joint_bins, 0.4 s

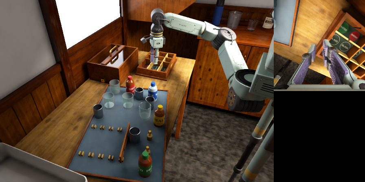R joints 62 109 -74 90 -71 105 -11, 724 -125 139, 1 0 -100, 69 -72 1, 18. Torso joints 584. Base. Camera 251 775 665, 45 -67 -59, -83 -55 -1

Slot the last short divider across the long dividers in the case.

120 131 138 149 137 129 120 38 128 128 128 128
